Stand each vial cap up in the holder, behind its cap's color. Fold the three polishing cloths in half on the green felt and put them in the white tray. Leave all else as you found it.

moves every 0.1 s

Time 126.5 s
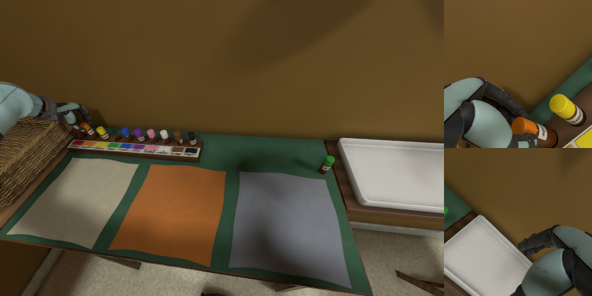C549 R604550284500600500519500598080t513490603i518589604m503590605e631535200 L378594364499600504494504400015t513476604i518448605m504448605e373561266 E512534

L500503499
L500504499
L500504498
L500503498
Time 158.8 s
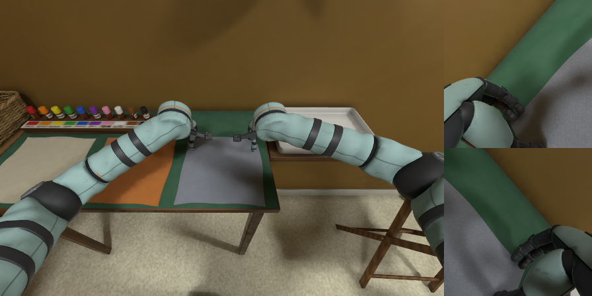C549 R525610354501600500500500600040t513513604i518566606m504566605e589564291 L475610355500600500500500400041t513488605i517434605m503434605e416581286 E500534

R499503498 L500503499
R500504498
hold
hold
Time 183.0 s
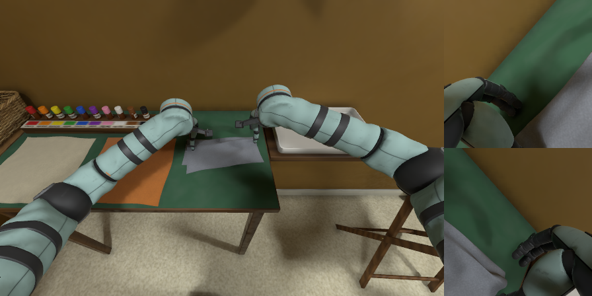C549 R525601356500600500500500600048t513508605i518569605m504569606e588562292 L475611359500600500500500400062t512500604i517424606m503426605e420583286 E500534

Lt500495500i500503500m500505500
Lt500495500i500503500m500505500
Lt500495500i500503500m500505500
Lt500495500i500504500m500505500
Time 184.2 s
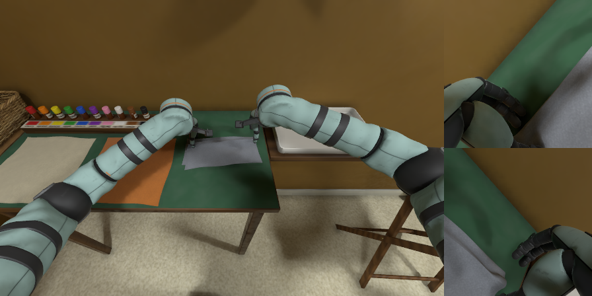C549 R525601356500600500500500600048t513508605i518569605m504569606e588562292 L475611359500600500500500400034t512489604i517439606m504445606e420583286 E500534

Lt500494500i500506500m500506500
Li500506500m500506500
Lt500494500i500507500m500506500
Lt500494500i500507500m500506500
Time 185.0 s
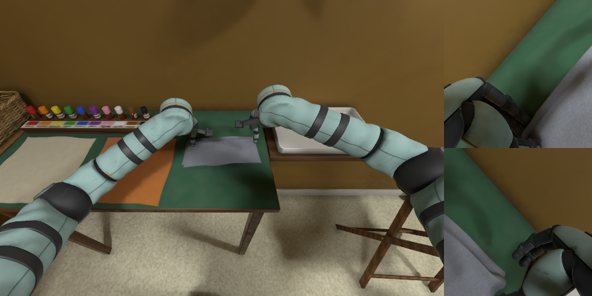C549 R525601356500600500500500600048t513508605i518569605m504569606e588562292 L475611359500600500500500400013t513482605i517455606m503458606e420583287 E500534

Lt500492500i500506499
Lt500492500i500505499
L499501499t500496500i500505499
L499501499t500491498m500505498
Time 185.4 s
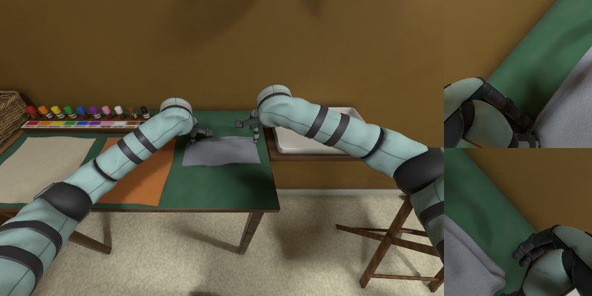C549 R525601356500600500500500600048t513508605i518569605m504569606e588562292 L475611359500600500500500400007t513478605i518459605m503460606e420583287 E500534

Lt501483495i499508496m501507496
Lt501476492i498512494m501509495
Lt502478492i499512494
L500500499500500500500
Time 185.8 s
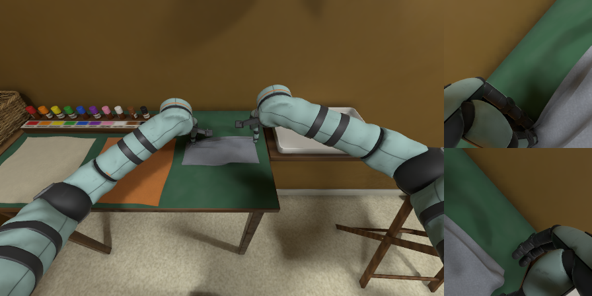C549 R525601356500600500500500600048t513508605i518569605m504569606e588562292 L475611359500600500500500400000t513474604i518461604m505462605e420583287 E500534

L500500499
hold
hold
L499501499
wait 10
R498500502t500505500i500495500m500494500
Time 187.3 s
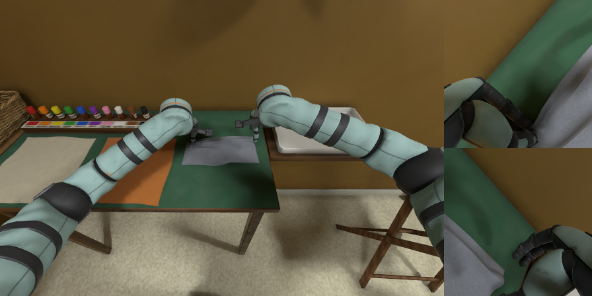C549 R525601357500600500500500600048t513508605i518569605m504569606e588562292 L475611359500600500500500400000t513473604i516461604m505462605e420583287 E500534

R496502505
R496504506t500505500i500495500
R496506506t500504500i500496500m500497500
R496507506t500502500i500498500
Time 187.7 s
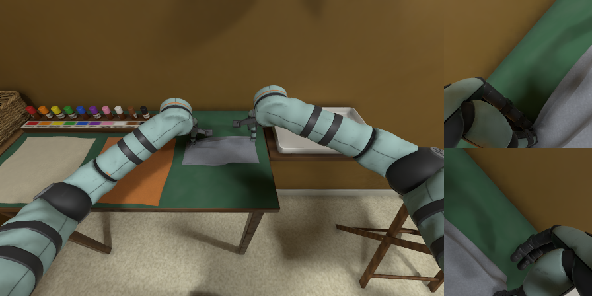C549 R524603359500600500500500600037t513514605i518564605m504563606e585563293 L475611359500600500500500400000t513473604i516461604m505462605e420583287 E500534

R497507505t500508499i499494499m500496499
R498508503501501500500t500501500i500499500m500499500
R498508502t500507499i500495499m500497499
R499507500t500499500i500502500m500501500
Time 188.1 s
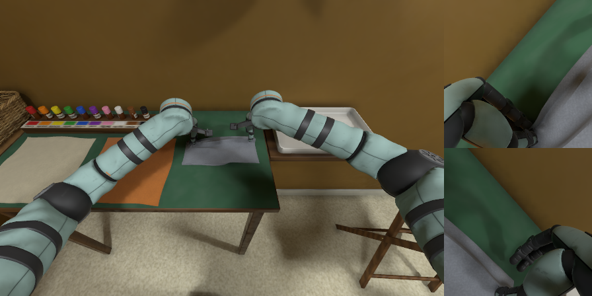C549 R523607361500600500500500600030t513518605i518560605m504561605e583565293 L475611359500600500500500400000t513473604i516461604m505462605e420583287 E500534

R499505499
R499502499
hold
hold
R500499499
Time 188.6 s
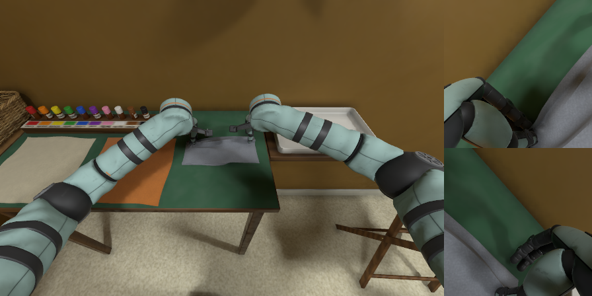C549 R523609361500600500500500600032t513517604i518562605m504562605e583566293 L475611359500600500500500400000t513473604i516461604m505462605e420583287 E500534

R500502499500499501500
R500504499
R500505500
R500504500
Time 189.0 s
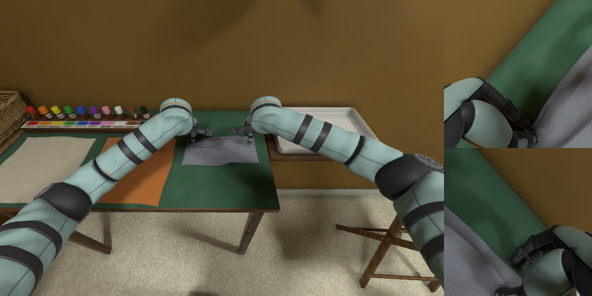C549 R523611361499600500500500600032t513517604i518562605m504562605e583567292 L475611359500600500500500400000t513473604i516461604m505462605e420583287 E500534

R500504499
hold
hold
hold
hold
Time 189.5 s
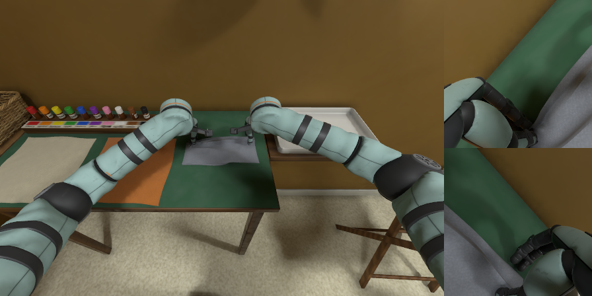C549 R523611362499600500500500600032t512517604i518562605m504562605e583568293 L475612360500600500500500400000t513473604i516461604m505462605e421583287 E500534

R500503499t500504500i500496500m500495500
R500502498
R501502498m500495500
R501502498t501504500i500496500m500495500
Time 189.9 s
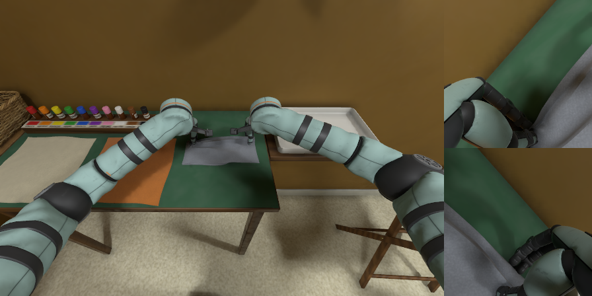C549 R523611361499600500500500600025t512519604i518558605m504557605e583568293 L475611360500600500500500400000t513473604i516461604m505462605e421583287 E500534

Rm500495500
R500502498i500497500m500495500
R500502497t500504500i500496500m500495500
Rm500495500
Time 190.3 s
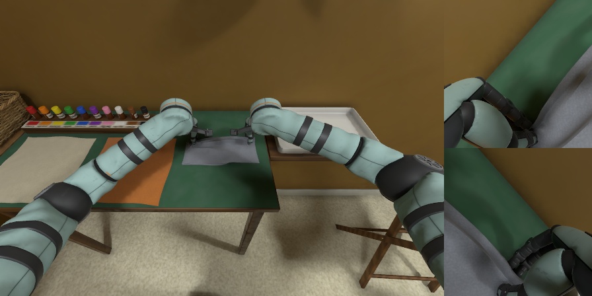C549 R523611360499600500500500600017t512522604i518554605m504551605e584568292 L475611360500600500500500400000t513473604i516461604m505462605e420583287 E500534

R501502498t501503501i500496501m500495500
R501503498t501504501i500496501m500495500
Rt500504500i500495500m500495500
R500503499t500506500i500493500m500495500
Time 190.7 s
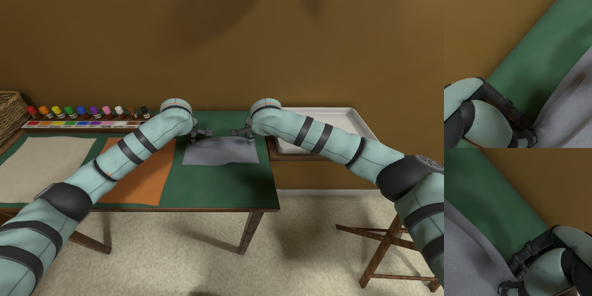C549 R523611360499600500500500600010t512525605i518549606m504545606e584568292 L475611360500600500500500400000t513473604i516461604m505462605e421583287 E500534

Rt500507500i500493500m500494500
Rt501502500i500493500m500494500
R501503499i500492498m500494499
R501503499t501510498m500497498
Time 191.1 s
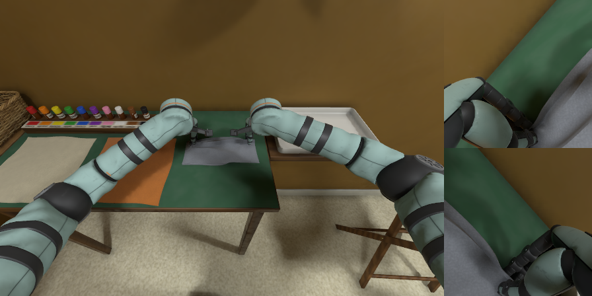C549 R523611360499600500500500600004t512525605i518541605m504542607e584568292 L475611360500600500500500400000t513473604i516461604m505462605e421583287 E500534

Rt502518495i499492497m500495497
R501502499t503525491i498488494m500493495
Rt503526490i498487494m500491495
hold
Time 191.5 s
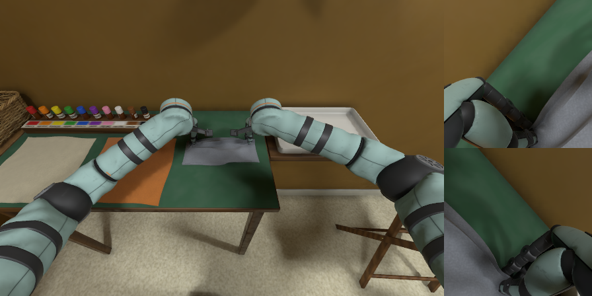C549 R523611360499600500499500600002t512527605i520540605m502542606e584568292 L475611359500600500500500400000t513473604i516461604m505462605e421583287 E500534

Rt503526490m502490495
hold
Ri497487494
hold
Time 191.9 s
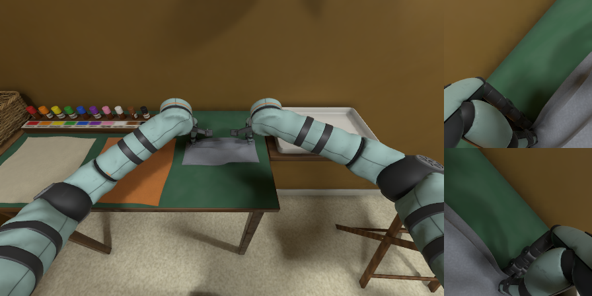C549 R523611360499600500500500600001t512527605i518540605m507542606e584568292 L475611359500600500500500400000t513473604i516461604m505462605e420583287 E500534

hold
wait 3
R501500498 L500498498
R501497497 L500495497
R500492495 L500491496
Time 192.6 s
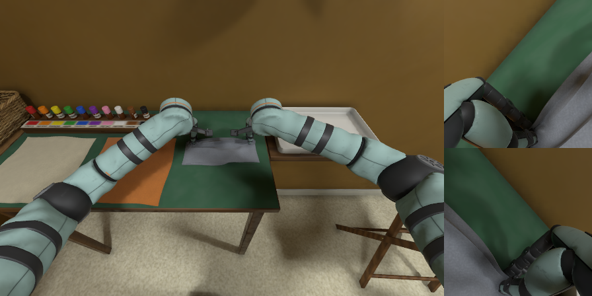C549 R523611359499600500500500600001t512527605i517540605m507542606e585567292 L475611359500600500500500400000t513473604i516461604m505462605e420583286 E500534

R500487493 L500486494
R501482491 L499482491
R500480491 L499480490
R500478490499500499500 L500477490
